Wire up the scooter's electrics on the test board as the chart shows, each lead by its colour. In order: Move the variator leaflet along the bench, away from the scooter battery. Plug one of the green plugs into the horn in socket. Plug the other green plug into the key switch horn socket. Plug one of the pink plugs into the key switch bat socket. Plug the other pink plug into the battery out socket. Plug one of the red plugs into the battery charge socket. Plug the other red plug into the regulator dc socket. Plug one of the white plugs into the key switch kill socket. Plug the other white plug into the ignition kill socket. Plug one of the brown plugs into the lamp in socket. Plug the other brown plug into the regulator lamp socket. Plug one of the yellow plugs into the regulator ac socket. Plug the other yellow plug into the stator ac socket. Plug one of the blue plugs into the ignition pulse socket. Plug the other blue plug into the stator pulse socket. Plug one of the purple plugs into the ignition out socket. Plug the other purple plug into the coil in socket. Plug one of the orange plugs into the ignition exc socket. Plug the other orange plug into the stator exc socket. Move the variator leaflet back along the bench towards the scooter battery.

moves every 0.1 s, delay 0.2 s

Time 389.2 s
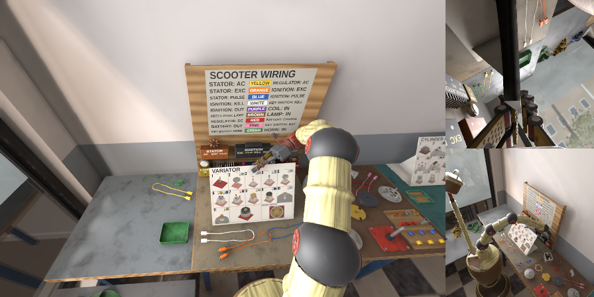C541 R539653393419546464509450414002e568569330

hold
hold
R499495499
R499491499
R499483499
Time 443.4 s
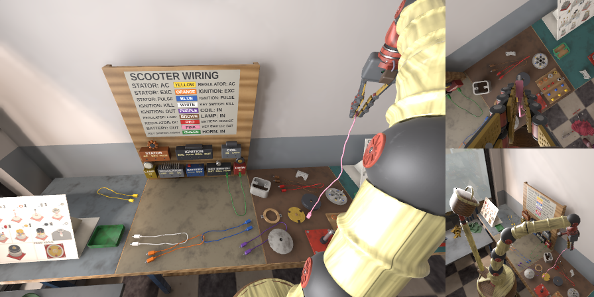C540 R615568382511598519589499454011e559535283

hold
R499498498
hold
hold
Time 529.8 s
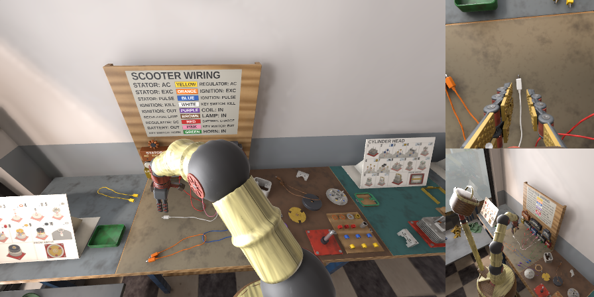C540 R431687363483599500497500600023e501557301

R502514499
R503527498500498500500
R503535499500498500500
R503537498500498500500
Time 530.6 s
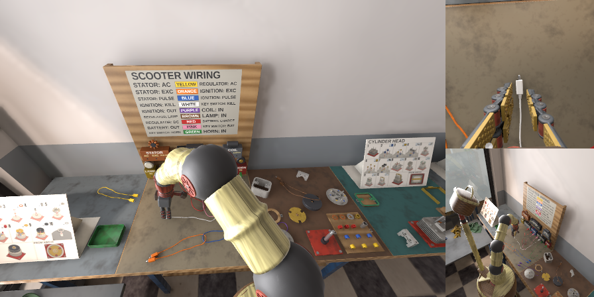C540 R432705363484599499494500600023e496566308

R501506500
R501504499500499500476
hold
hold
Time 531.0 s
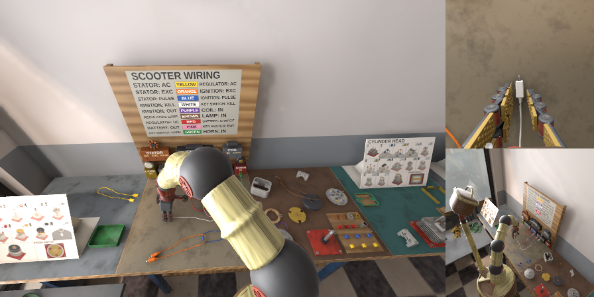C540 R431709363483599499494500600023e494568310

R501504499501500501500
hold
R501503501
hold
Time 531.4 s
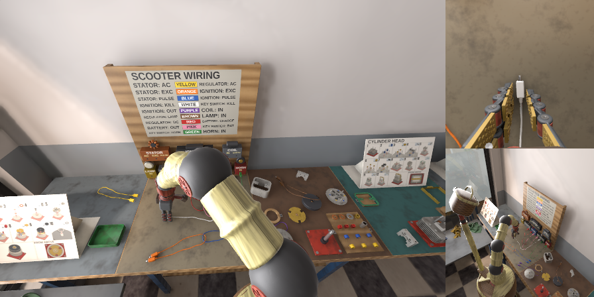C540 R431709363484599498494501600017e494568310

hold
hold
hold
hold
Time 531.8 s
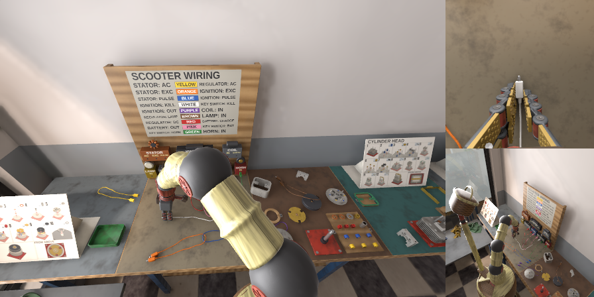C540 R431709363483599498494501600012e494568310

hold
R502499501
R502494501
R501482500
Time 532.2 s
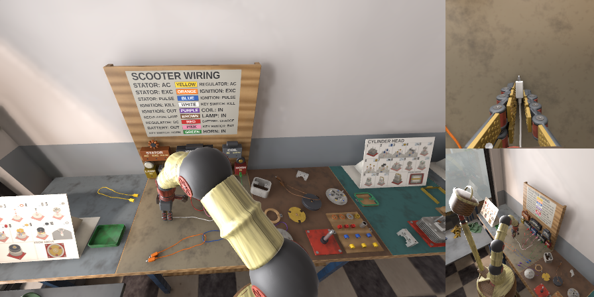C540 R431709363483599498494501600011e494568310

R501467499
R502455499500502500500
R505452501500504500500
R508456505500508500500
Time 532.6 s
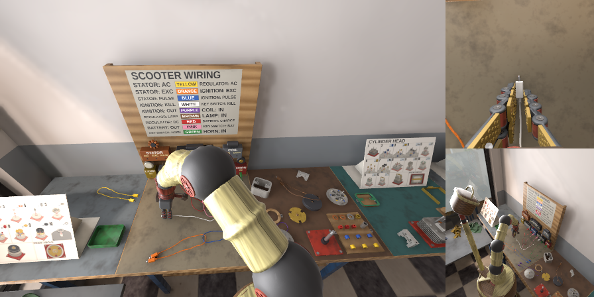C540 R432702363483599500494499600011e498562305

R511463509499511500500
R515472512499515500500
R517477514500519500500
R520481514500521500500
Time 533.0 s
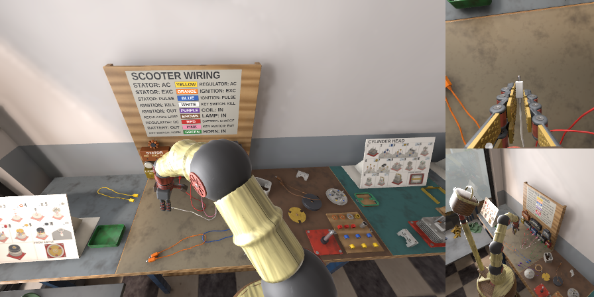C540 R435686366482598501506500600011e504555301

R520480514500521500500
R520481514500521500500
R519481515500521500500
R519482515500520499500
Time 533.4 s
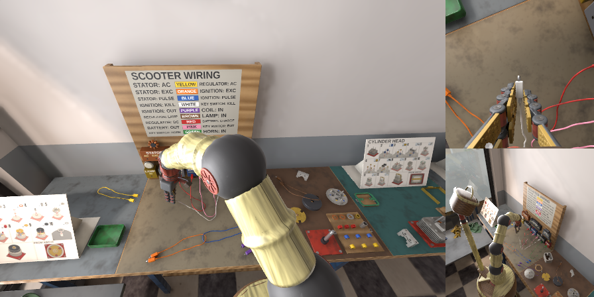C540 R442678371483598506534500594011e509552299

R519482515500520499500
R519481514501521500500
R520481514501521500500
R520481514501521500500
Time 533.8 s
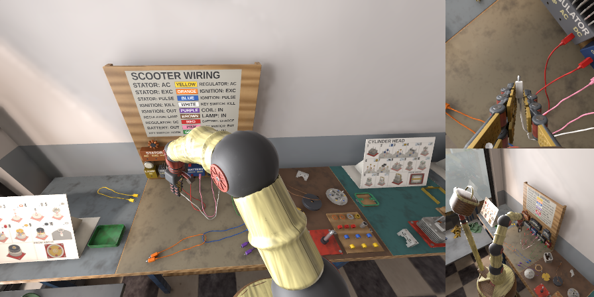C540 R449672378486599510559500581011e513549298

R520482514500521500500
R520482515500521500500
R520481515500520500500
R519481515501520500500
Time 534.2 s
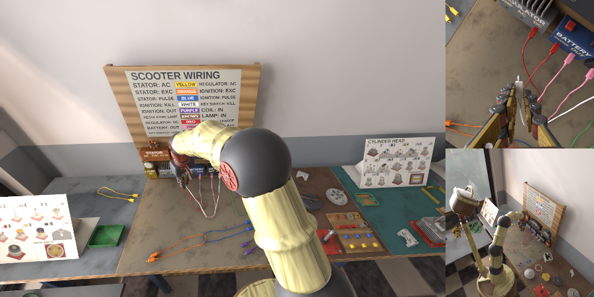C540 R456665384489598514580500560011e517547297

R520481514501521499500
R520481514500521499500
R519482514500520500500
R518485516500519500500
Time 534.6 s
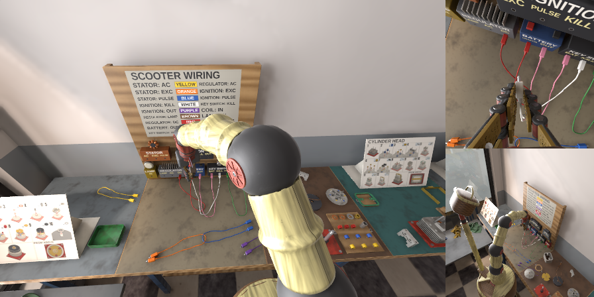C540 R464658390494598517594500535011e519546297

R516489517501516500500
R511494520501512500500
R507501522500508500500
R503506522
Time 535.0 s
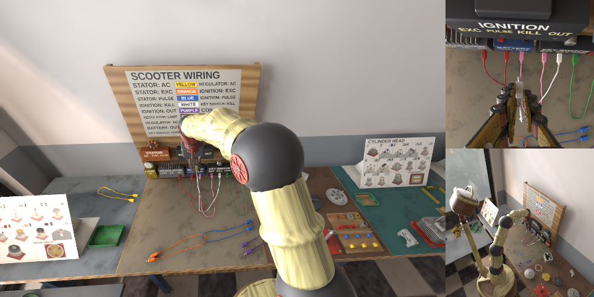C540 R470653398498598519599500510011e519546300

R501508520
R500505515501500500500
R501502509
hold
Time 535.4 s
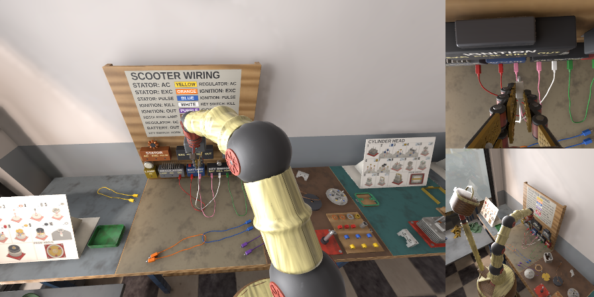C541 R471656405499598518600500506011e517550306

R502499500
hold
hold
hold
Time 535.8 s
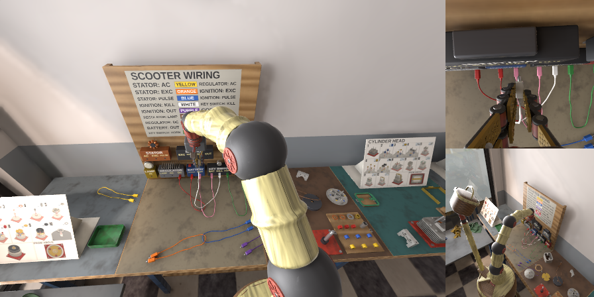C540 R471656407499598519600500506011e517551307

R501498503500499500500
R501497507
R501498510500499500500
R501498511500499500500
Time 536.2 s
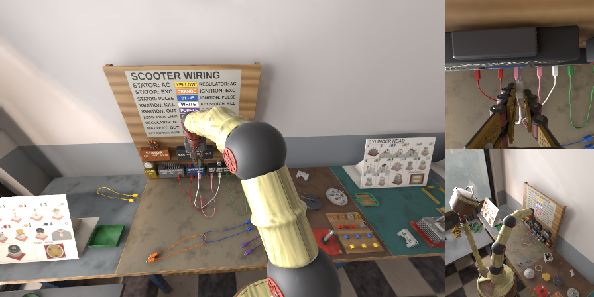C540 R470656408499598519600500507011e517552308

R501499510501499500500
R501498511
R501498513502500501500
R500499516503500501500
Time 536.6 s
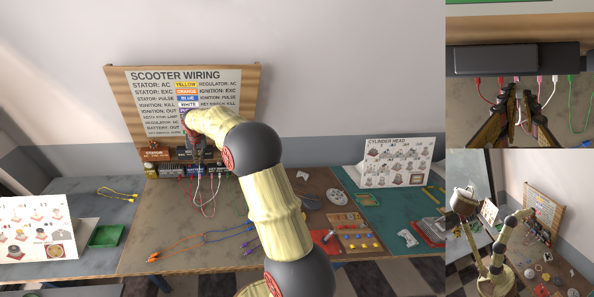C541 R470657412499598518600499508011e516554311

R500499519504500501500
R500499518504500500500
R500499519
R500499517
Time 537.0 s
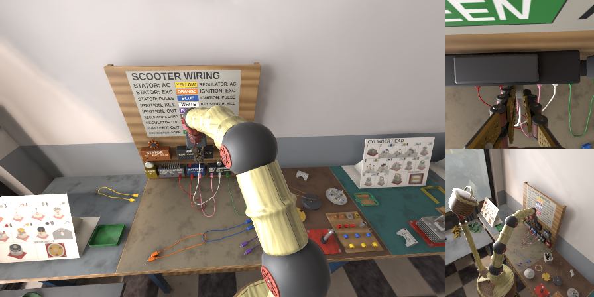C540 R470657417499598518600500508011e515556318

R500499508504500501500
R501498499502500501500
R501498497
hold
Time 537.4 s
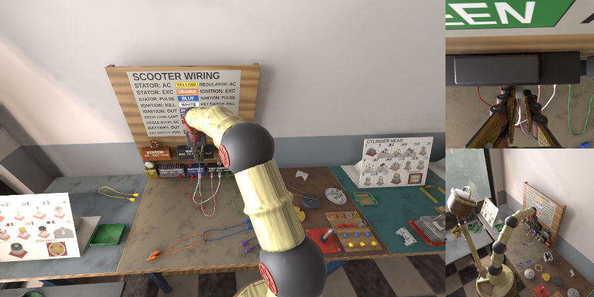C540 R470656416499598517600499509011e515556316

hold
R502498501
R501498503501500500512
hold
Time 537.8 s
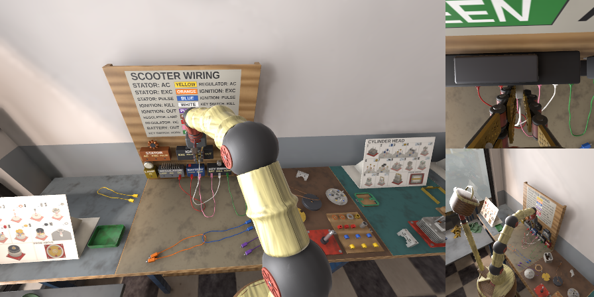C540 R470656414499598518600500509011e516554313

R501498503
hold
hold
hold
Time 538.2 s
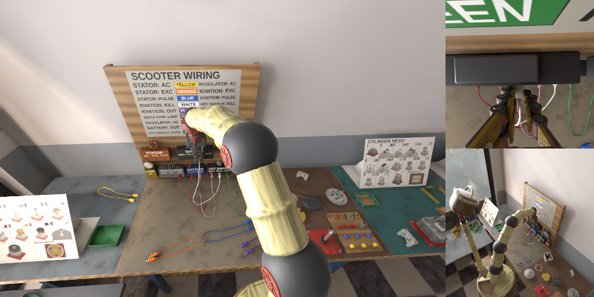C540 R470656415499598518600500508012e515555314

hold
hold
hold
R501495500
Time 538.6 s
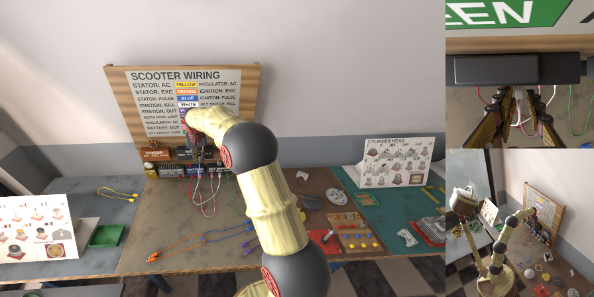C540 R470656415499598518600500509023e515555314

R502491497
R502485488
R504479480
R509478474
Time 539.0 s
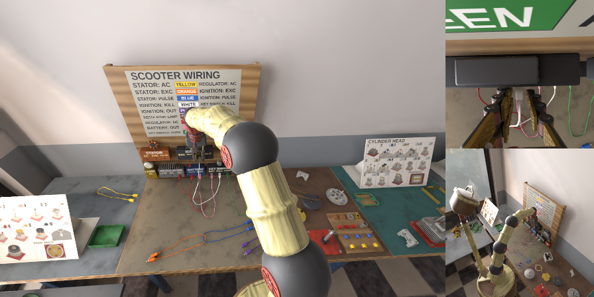C541 R470655414499598518600500509023e517553310

R516482475500498500500
R528492482500496500500
R538501491499495500500
R548510500499494500500
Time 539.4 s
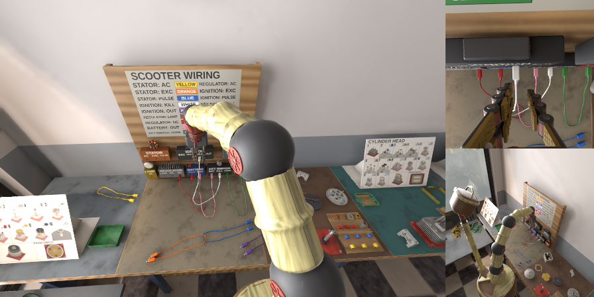C540 R474648405498598519599500510023e522547302

R553514507500492500500
R557517510500491500500
R557518510500491500500
R557517510500492500500
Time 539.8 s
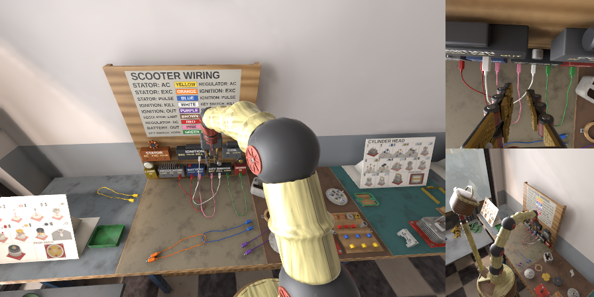C540 R493653406496598519598500520023e529546302

R556517509501492500500
R556517509501492499500
R556517509501492499500
R556517510501492499500
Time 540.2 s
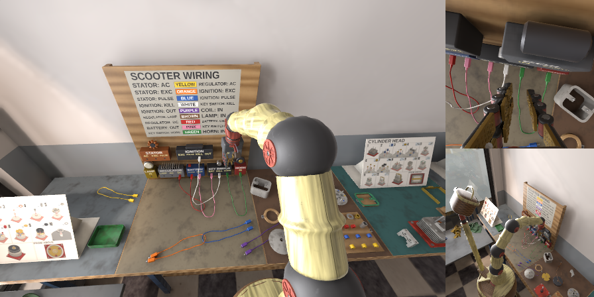C540 R515660410493598518595501531023e537547305

R556517510500492500500
R556517510500492500500
R556517510501492499500
R556518509501492499500
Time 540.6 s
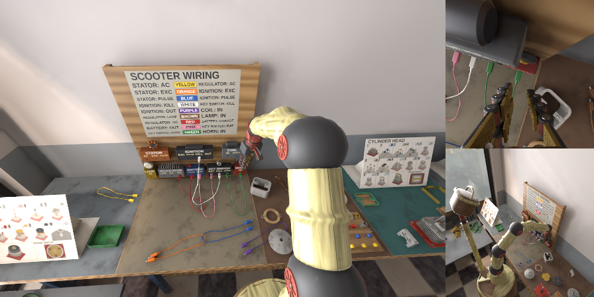C540 R537668415491598517591501542023e545551311

R555517509501492499500
R555517510501492500500
R555517510501491500500
R555517509500491499500
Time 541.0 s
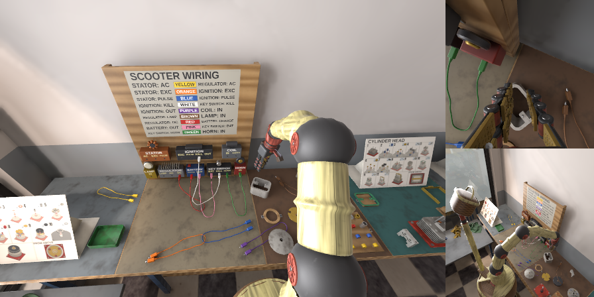C541 R561676420489598517585500553023e554557318

R554517509500492499500
R548515508501493499500
R540512506501494500500
R528508504501496499500
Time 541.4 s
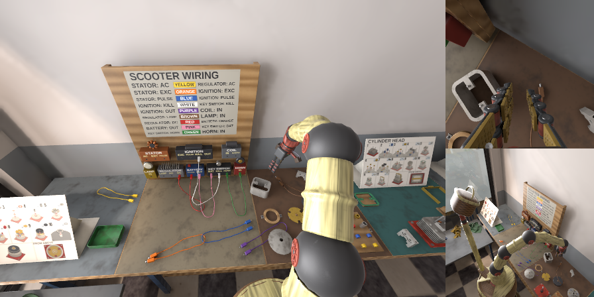C541 R580683424487598515578501562023e565565326

R518504502501497499500
R508501501
hold
hold
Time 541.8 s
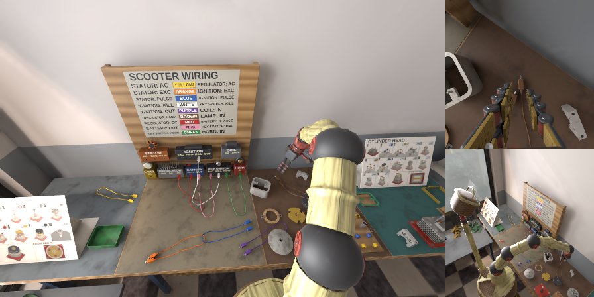C541 R591687426486598515575500567023e570569328

hold
hold
hold
R498498498
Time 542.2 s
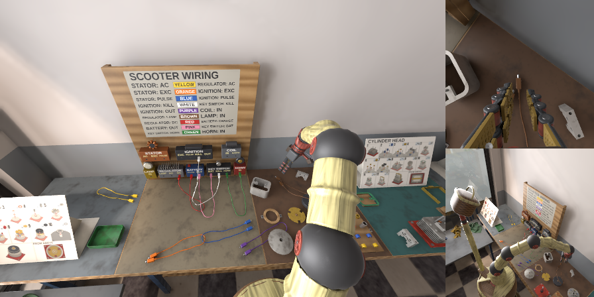C541 R591687426487598516575500567023e570569328

R497498498
hold
hold
hold
R497505501
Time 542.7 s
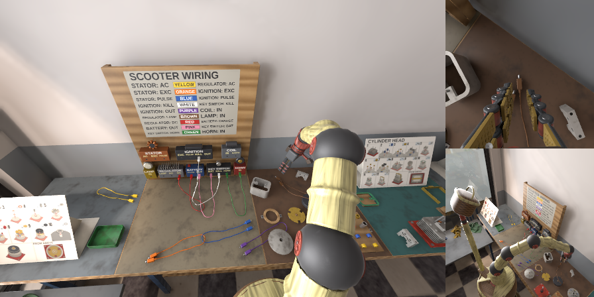C541 R591687426487598516575500567023e569568328

R494513504500499500500
R491526507
R490532509500498500500
R491535506
R494531503
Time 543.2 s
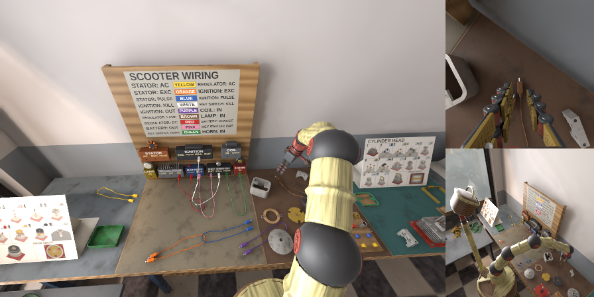C541 R589694428486598515574500567023e569574333

R498523500
R499515498
R501509497
R502506495
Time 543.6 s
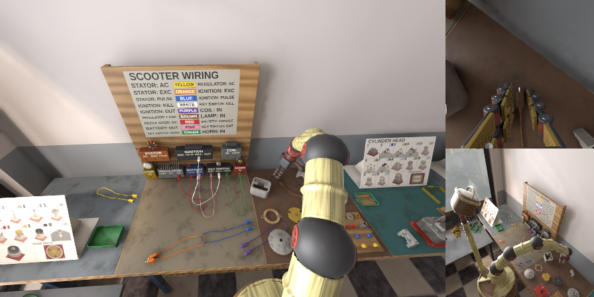C541 R587706429486598515573500568023e570580336

R505503493
R506500491
R507500490
R507501491
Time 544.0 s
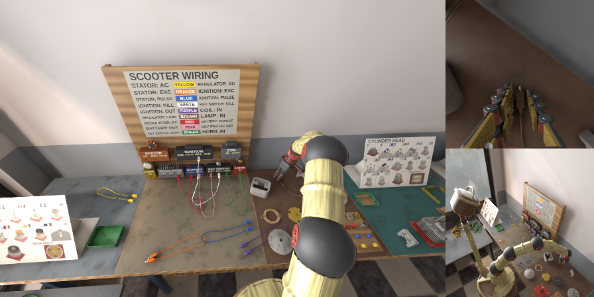C541 R588709428486598515573500568023e571580336

R505502494
R502503496
hold
R500503497500500500477
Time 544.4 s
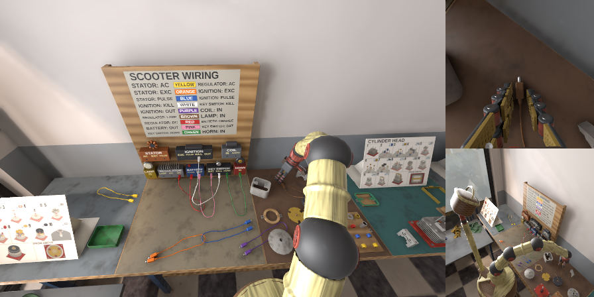C541 R591709426486598515573500568023e572579336

hold
hold
hold
R500503498500499499500
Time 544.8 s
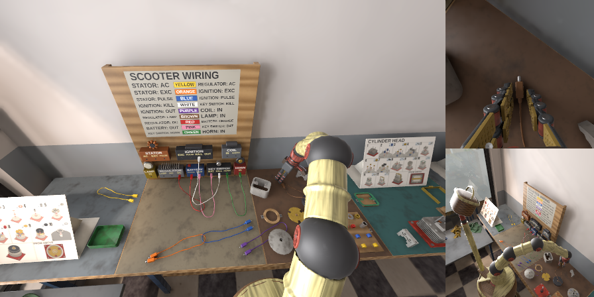C541 R591709426486598515573500568023e573580336

hold
hold
hold
hold
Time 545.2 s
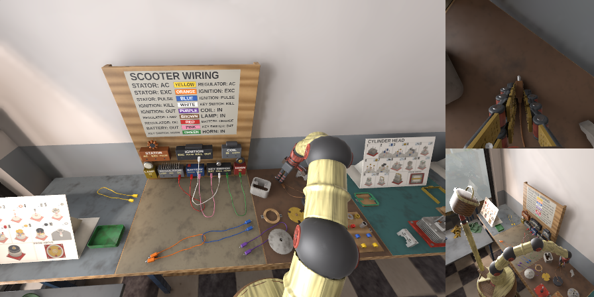C540 R591709426486598514573501568012e573580336

hold
hold
hold
hold
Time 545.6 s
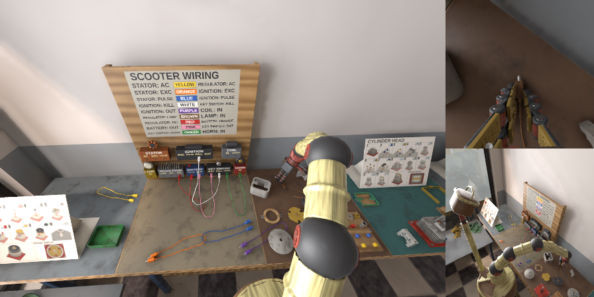C540 R591709426486598514573501568012e573580336

hold
R500498499
R500493499
R500480499
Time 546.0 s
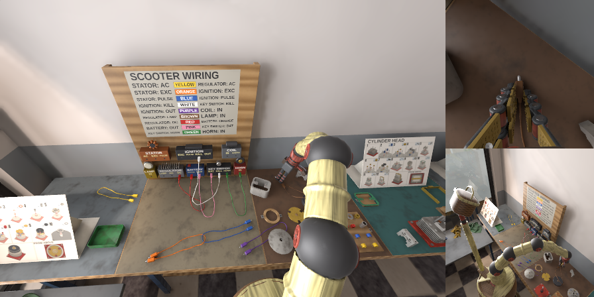C540 R591709426486598514573501568011e573580336

R499466497501501500500
R499452493500504500500
R500445488500506500500
R501441485500509500500
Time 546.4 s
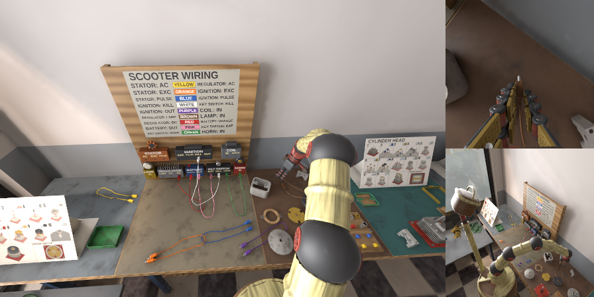C541 R590699424486598516574500567011e570573330

R501440481499511500500
R502440479499512500500
R502440479499512500500
R502441479499513501500
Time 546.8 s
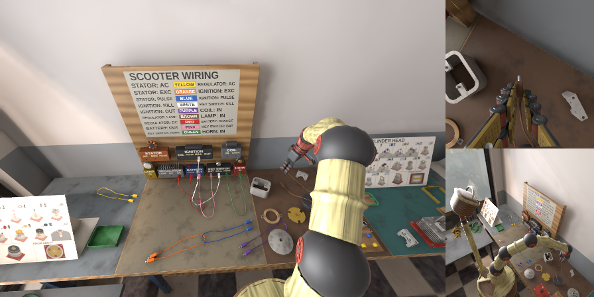C541 R591676418489598518583499556011e567559318

R501441478499513501500
R502441477499512500500
R502441476499512500500
R502441476499511500500
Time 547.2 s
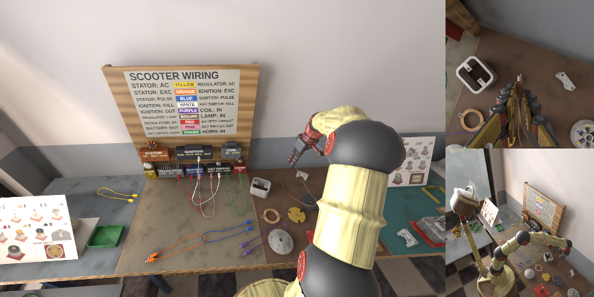C541 R592653410492598519591500541011e563548305

R502441476500511500500
R502441475500511500500
R503441475499511500500
R503441475499511500500
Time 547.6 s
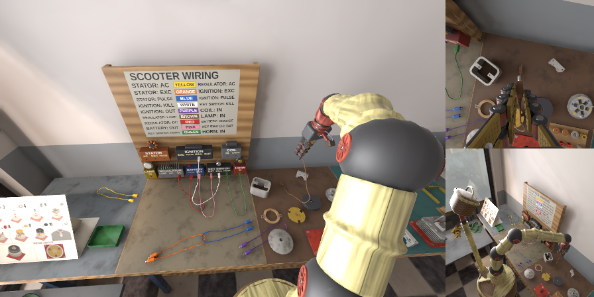C540 R594627399495598521597499524011e558541291

R503442476499511500500
R500441477499510500500
R497441477499508500500
R493440479500505500500
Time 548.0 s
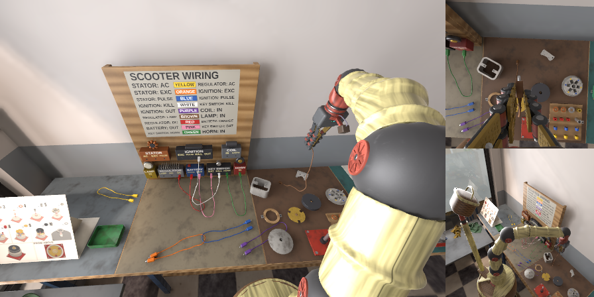C540 R595605390498598521599499510011e555536281

R490441481500503500500
R487440483
R485441485
R486446486
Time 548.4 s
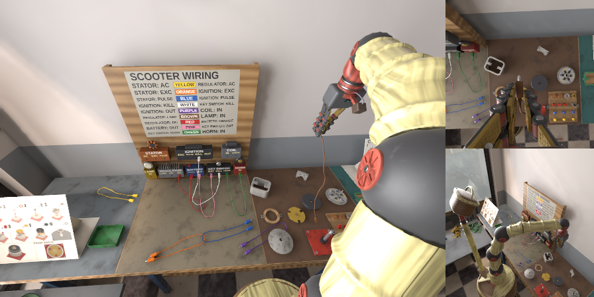C540 R592585384500598521600499506011e552533275

R487454488
R491466491
R494477494
R497489496
